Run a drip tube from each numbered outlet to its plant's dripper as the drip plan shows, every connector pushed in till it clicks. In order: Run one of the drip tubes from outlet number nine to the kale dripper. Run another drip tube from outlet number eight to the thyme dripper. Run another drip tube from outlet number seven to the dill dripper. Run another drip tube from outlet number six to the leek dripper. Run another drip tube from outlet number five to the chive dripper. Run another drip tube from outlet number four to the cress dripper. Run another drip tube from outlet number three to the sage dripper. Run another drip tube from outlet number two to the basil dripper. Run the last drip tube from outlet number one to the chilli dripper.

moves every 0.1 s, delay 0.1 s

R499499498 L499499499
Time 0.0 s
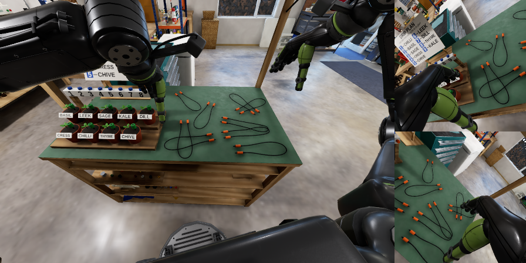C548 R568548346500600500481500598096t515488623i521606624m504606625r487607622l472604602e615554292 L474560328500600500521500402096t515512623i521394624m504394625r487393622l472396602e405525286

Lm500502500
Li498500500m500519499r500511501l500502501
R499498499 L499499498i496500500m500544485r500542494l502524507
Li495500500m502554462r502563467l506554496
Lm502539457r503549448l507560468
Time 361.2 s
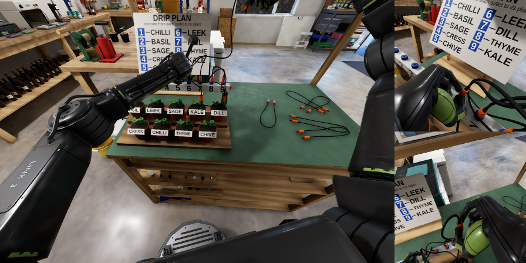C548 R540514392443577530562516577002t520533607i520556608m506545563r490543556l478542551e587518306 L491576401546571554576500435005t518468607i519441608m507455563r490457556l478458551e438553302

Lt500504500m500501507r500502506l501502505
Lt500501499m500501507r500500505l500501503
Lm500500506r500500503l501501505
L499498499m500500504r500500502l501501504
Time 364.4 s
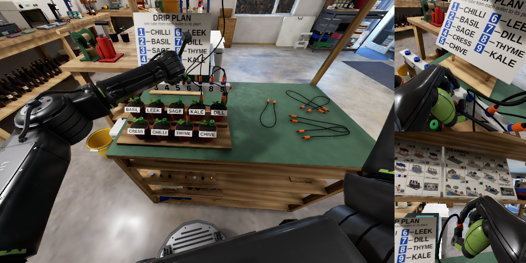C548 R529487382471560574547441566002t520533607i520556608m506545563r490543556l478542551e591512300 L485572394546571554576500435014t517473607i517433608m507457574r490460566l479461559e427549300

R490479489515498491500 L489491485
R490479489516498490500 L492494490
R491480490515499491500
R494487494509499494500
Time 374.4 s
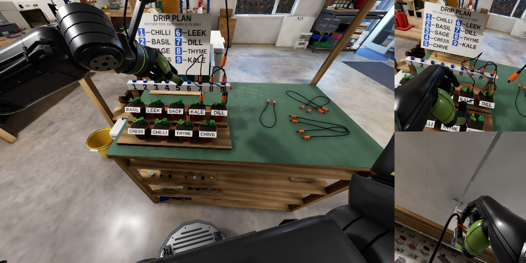C548 R523426371480500598500400500002t519533607i519556608m506545563r490543556l478542551e583500294 L487547345566571526537499407020t517477607i517429608m507457574r490460566l479461559e397539284

Rt499506497i501491495
hold
hold
hold
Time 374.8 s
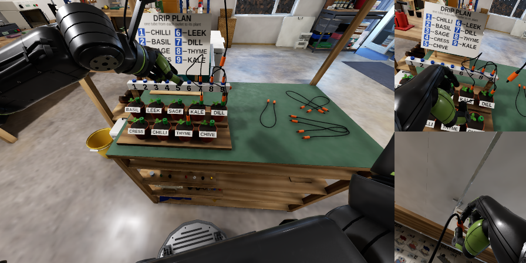C548 R523426371480500598500400500002t519533607i519556608m506545563r490543556l478542551e583500294 L487547345566571526537499407020t517477607i517429608m507457574r490460566l479461559e397539284

hold
hold
hold
hold
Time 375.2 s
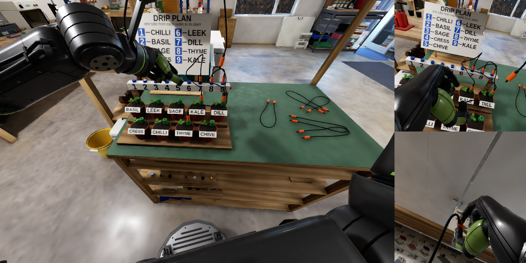C548 R523426371480500598500400500002t518533607i519556608m506545563r490543556l478542551e583500294 L487547345566571526537499407020t517477607i517429608m507457574r490460566l479461559e397539284

hold
hold
hold
hold
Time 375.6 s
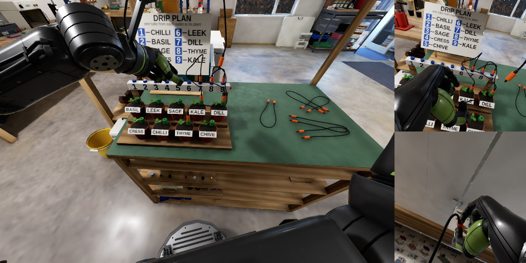C548 R523426371480500598500400500002t518533607i519556608m506545563r490543556l478542551e583500294 L487547345566571526537499407020t517477607i517429608m507457574r490460566l479461559e397539284

hold
hold
L516497507502500500500
L532494515504500500500
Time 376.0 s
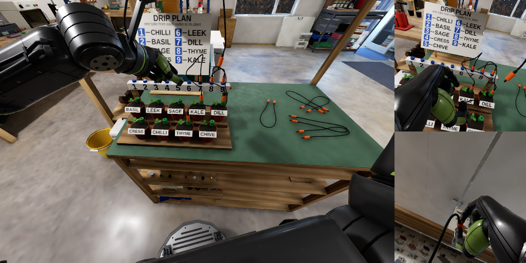C548 R523426371480500598500400500002t518533607i519556608m506545563r490543556l478542551e583500294 L488547345566571526537500407020t517477607i517429608m507457574r490460566l479461559e397539284

L539493518505500500500
L538492519505500500500
L537492518505500500500e535491515
L534493516505500500500
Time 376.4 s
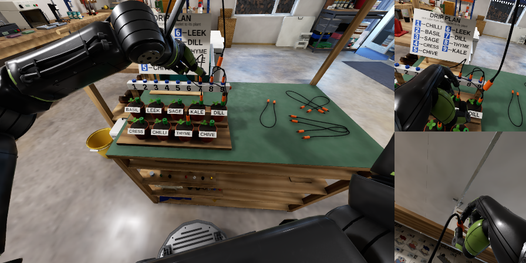C548 R523426371480500598500400500002t518533607i519556608m506545563r490543556l478542551e583500294 L504544354565569530537506407020t517477607i517429608m507457574r490460566l479461559e410538292

L520495508504500500500
hold
R497499498 L498498499
L498499499
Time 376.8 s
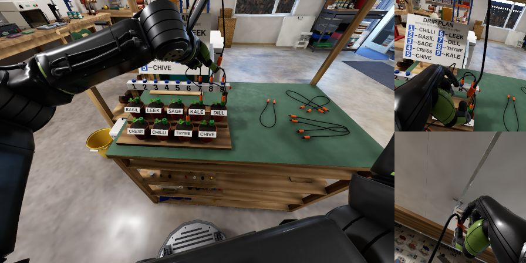C548 R522426371480500598500400500002t518533607i519556608m506545563r490543556l478542551e582499294 L512543357565568533536510407020t517477607i517429608m507457574r490460566l479461559e419535296

hold
hold
hold
hold
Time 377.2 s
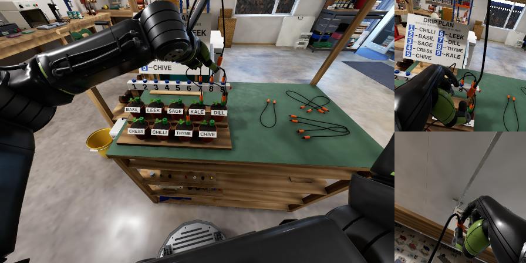C548 R523426371480500598500400500002t518533607i519556608m506545563r490543556l478542551e583500294 L512543358565568533536510407020t517477607i517429608m507457574r490460566l479461559e419535296

hold
L500498500495500505500
L501497502489500509500
L503496502487500511500
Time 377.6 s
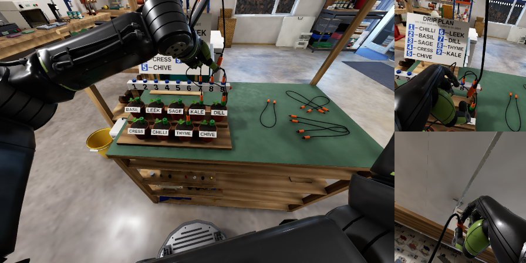C548 R522426371480500598500400500002t518533607i519556608m506545563r490543556l478542551e583500294 L512543358562573529536507407020t517477607i517429608m507457574r490460566l479461559e421534296

L504496502487500511500
L505496502487500511500
L505498502488501510500e530480498
L510501503492501507500e527482496
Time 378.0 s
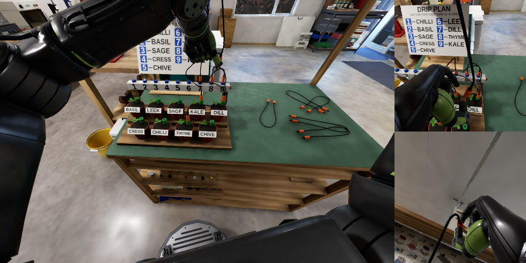C548 R522426371480500598500400500002t518533607i519556608m506545563r490543556l478542551e582500294 L514543359547587511535492407020t517477607i517429608m507457574r490460566l479461559e435524296

L513502504496500504500e526487497
L509502502e516494499
L503500500
hold
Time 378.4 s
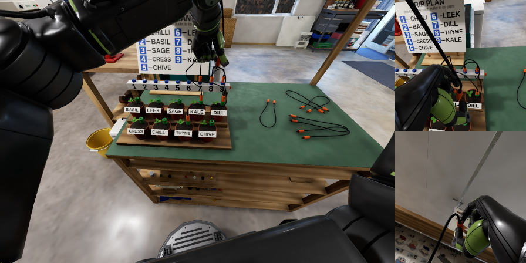C548 R522426371480500598500400500002t518533607i519556608m506545563r490543556l478542551e582499294 L518544360544590507536490407020t517477607i517429608m507457574r490460566l479461559e442521295

hold
hold
hold
hold
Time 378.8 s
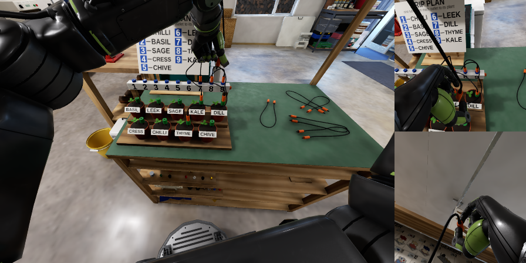C548 R522426371480500598500400500002t518533607i519556608m506545563r490543556l478542551e582499294 L518544360544589508536490407020t517477607i517429608m507457574r490460566l479461559e442521295

L499499499
hold
hold
hold
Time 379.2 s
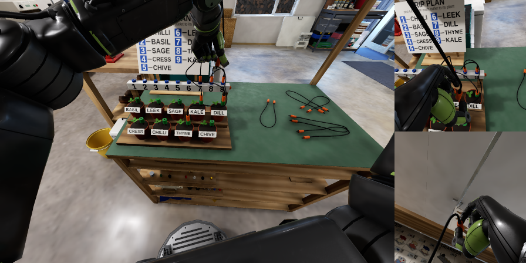C548 R522426371480500598500400500002t518533607i519556608m506545563r490543556l478542551e582500294 L518544360544589508536490407020t517477607i517429608m507457574r490460566l479461559e442521295

L480491491e481489493
L463486485499500500500e465485489
L470488489e475491492
L489495495500500500500
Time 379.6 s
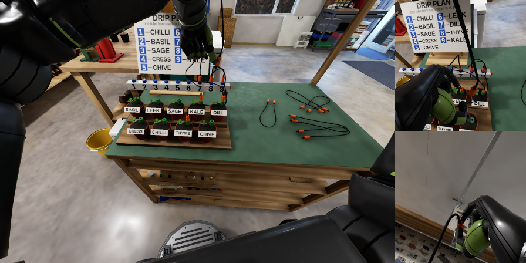C548 R522426371480500598500400500002t518533607i519556608m506545563r490543556l478542551e582499294 L508540357544589507536490407020t517477607i517429608m507457574r490460566l479461559e434517292

hold
hold
hold
hold
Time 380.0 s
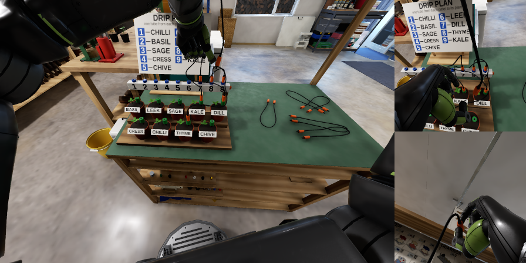C548 R523426371480500598500400500002t518533607i519556608m506545563r490543556l478542551e582500294 L508540357544590507536490407020t517477607i517429608m507457574r490460566l479461559e432517292

hold
L497499498
hold
L499499499
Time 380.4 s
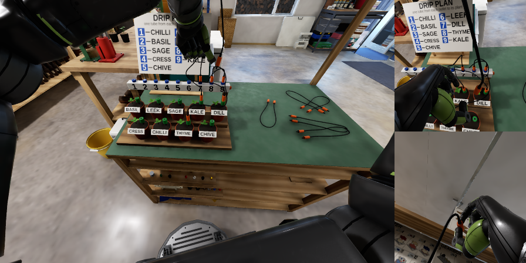C548 R522426371480500598500400500002t518533607i519556608m506545563r490543556l478542551e582499294 L508540357544589507536490407020t517477607i517429608m507457574r490460566l479461559e432517292

hold
hold
hold
hold
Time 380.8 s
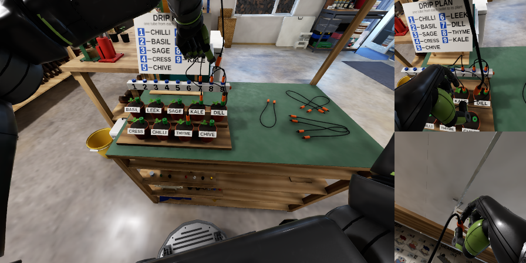C548 R522426371480500598500400500002t518533607i519556608m506545563r490543556l478542551e582500294 L508540357544590507536490407020t517477607i517429608m507457574r490460566l479461559e432517292

hold
Rt499506497i502491494
hold
hold
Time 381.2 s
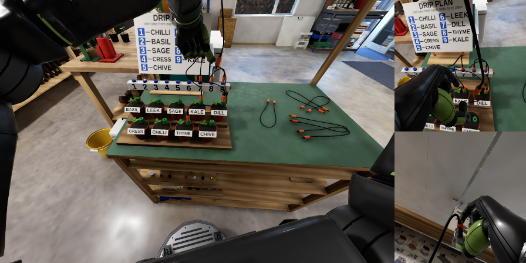C548 R522426371480500598500400500002t518533607i520556608m506545563r490543556l478542551e582499294 L508540357544590507536490407020t517477607i517429608m507457574r490460566l479461559e432517292

hold
hold
hold
hold
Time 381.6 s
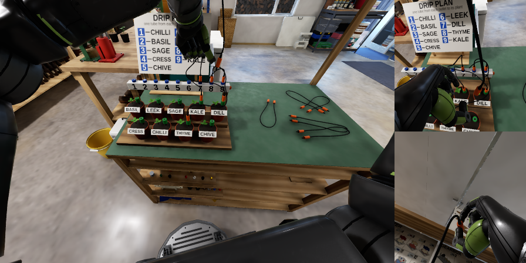C548 R522426371480500598500400500002t518534606i520556608m506545563r490543556l478542551e582499294 L508540357544590507536490407020t517477607i517429608m507457574r490460566l479461559e432517292

hold
L511504502506502500500
L522509505510503499500
L523509505507502499500
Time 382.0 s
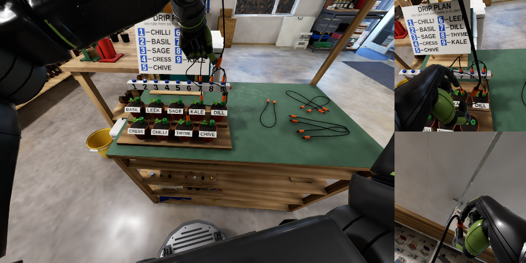C548 R522426371480500598500400500002t518534606i520556608m506545563r490543556l478542551e583499294 L511542358544589511534495406020t517477607i517429608m507457574r490460566l479461559e432517292

L518505504503501500500
L509502502
hold
L498498498501500499500
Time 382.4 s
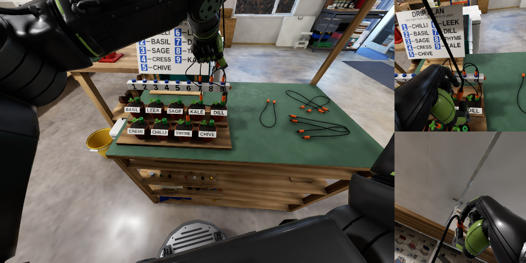C548 R522426371480500598501400500002t518534606i520556608m506545563r490543556l478542551e582499294 L517544360544588514533499406020t517477607i517429608m507457574r490460566l479461559e437519294

hold
hold
hold
hold
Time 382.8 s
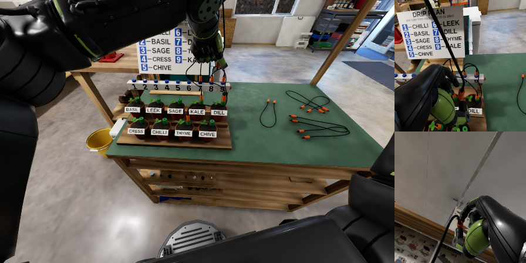C548 R522426371480500598500400500002t518534606i520556608m506545563r490543556l478542551e582499294 L518544360545588515533499406020t517477607i517429608m507457574r490460566l479461559e437519294

L500499499
hold
hold
L500500498t500495500i500505500
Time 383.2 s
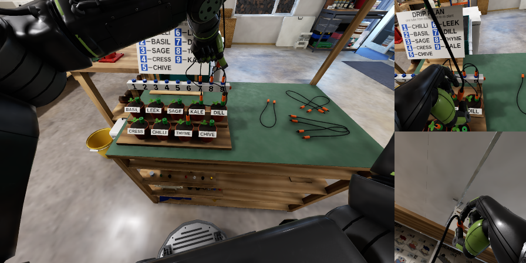C548 R522426371480500598500400500002t518534606i520556608m506545563r490543556l478542551e582499294 L518544360545588515533499406020t517477607i517429608m507457574r490460566l479461559e437519294

L501501498
Li500505500
Li501505500
L499499499t501499500i501505500
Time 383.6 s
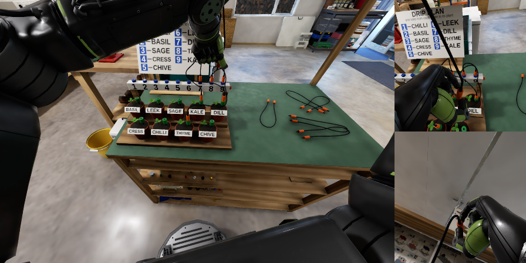C548 R522426371480500598500400500002t518534606i520556608m506545563r490543556l478542551e582499294 L518544360545588515533499406012t517473607i517434608m507457574r490460566l479461559e438519294

Rt501506497 Lt501498500i501505500
Lt500497500i500505500
Lt500496500i501505500
Lt500496500i501505500
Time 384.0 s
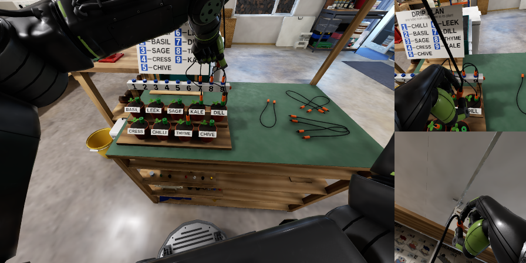C548 R522426371480500598500400500002t518534607i520556608m506545563r490543556l478542551e582499294 L518545360545588515533499406006t518470607i518441608m507457574r490460566l479461559e438519294

Lt500496500i501506500
Lt500500499i500502499
Lt500497497i500504496m500500498r500500498l500500499
Lt501493496i501506495m500500497r500500497l501500497
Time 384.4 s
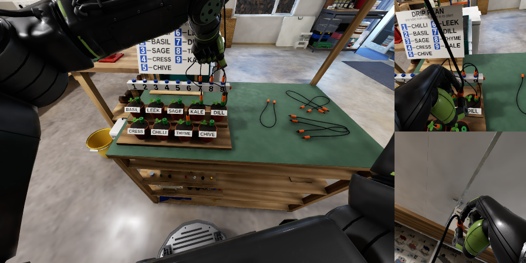C548 R522426371480500598500400500002t518534607i520556608m506545563r490543556l478542551e582499294 L518545360545588515533499406003t517469607i519444609m507457574r490460566l479461559e438519294

Lt501493496m500500497r500500497
Lt501493497i502509496m500500497r500500497l501499498
Lm500500497r500500497l500500498
Lm500500497l500500498
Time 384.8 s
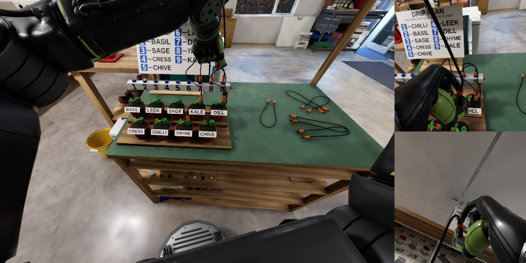C548 R522426371480500598500400500002t518534607i520556608m506545563r490543556l478542551e582499294 L518545360545588515533499406001t518466606i519444608m507457570r490460562l479460556e438519294

L498499498m500500497r500500497l500500498
hold
Lm500500497r500499497l500499498
hold
hold
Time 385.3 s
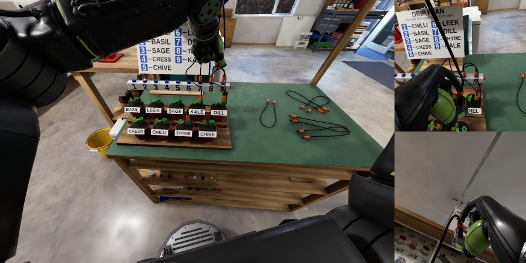C548 R522426371480500598500400500002t518534607i520556608m506545563r490543556l478542551e582499294 L518545360545588515533499406001t518466606i520444609m507456565r490460558l478459553e437519294

R499521498e512509503 L487504508501496498500m500499498r500499499l500499499
R500543500499500501500e523520506 L475509517502491496500
R503551505496501503500e522524508 L470511520503490495500
R505549509493501505500e517522508 L471510520503490495500i501509495m500499499r500498499l500500499
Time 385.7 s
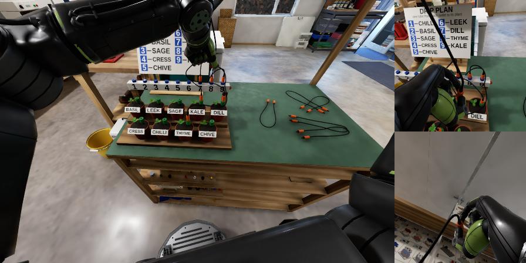C548 R523438372480501598502400501002t518534607i520556608m506545563r490543556l478542551e587504295 L511547366547586521541500409002t518466606i520444609m507456563r490459557l478458551e434521295

R507547511491501507500e514520506 L471510520503489495500
R509546513489501508500t502506497e512518505 L471510519503490495500
R511546514488501508500e511517505 L471511518503490495500
R511545514488501508500e510517505 L471510519503490495500
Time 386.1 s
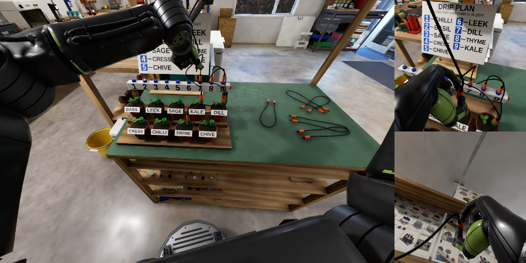C548 R527460377481512597513402515002t519533607i520556608m506545563r490543556l478542551e594513298 L499552375549581532554500416002t518466606i520444609m507455562r490457556l478458551e427525295

R510546515488501508500e509517504 L472511520503490495500
R510546516488501509500e508516504 L472511520503489495500
R511545515489501509500e507516504 L473512520503490495500
R510545514489501508500e507516503 L477514520503491496500
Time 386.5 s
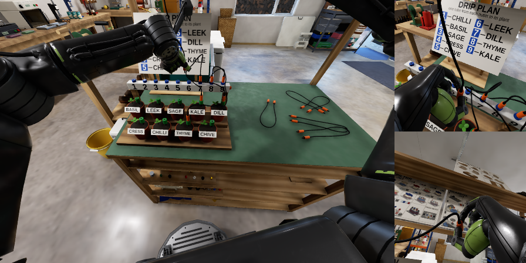C548 R533484385479528594528410533002t520533607i520556608m506545563r490543556l478542551e599522300 L486558386550575544568498426002t518466606i520444609m507455562r490457556l478458551e422531295

R511546515488502508500e506516503 L488521519502493497500
R511545516488501508500e506516503 L501523517501496498500
R512546516488501509500e505516503 L506522513501498499500
R510542514489501508500e504514503 L507515508
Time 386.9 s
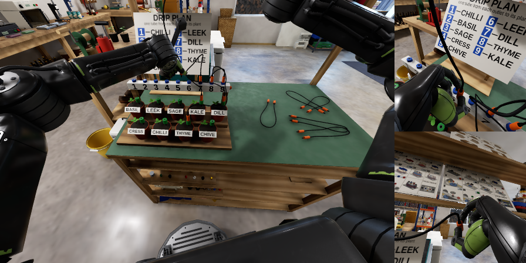C548 R537503392477539589538420546002t520533607i520556608m506545563r490543556l478542551e602527301 L484567394549573548572497431002t518466606i520444609m507455562r490457556l478458551e424536297

R505525507493501504500e502508502 L503507503
R500506500
R498499497500500500500
hold
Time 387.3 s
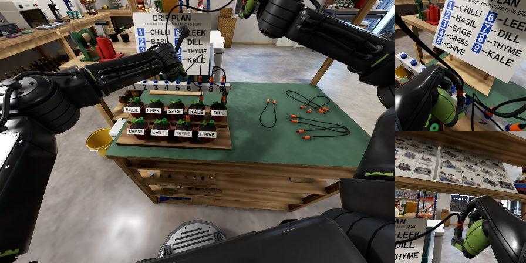C548 R540513394475545586543426552002t520533607i520556608m506545563r490543556l478542551e603531301 L485570395549572549573498431002t518466606i520444609m507455562r490457556l478458551e427539298

hold
hold
hold
R499498500
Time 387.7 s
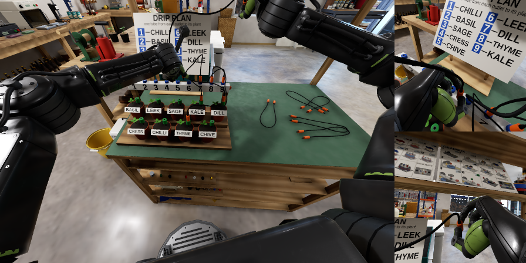C548 R540513395475545586543426552002t520533607i520556608m506545563r490543556l478542551e603531301 L485570396549572549573498432002t518466606i520444609m507455562r490457556l478458551e427539299

R498498501
hold
hold
hold
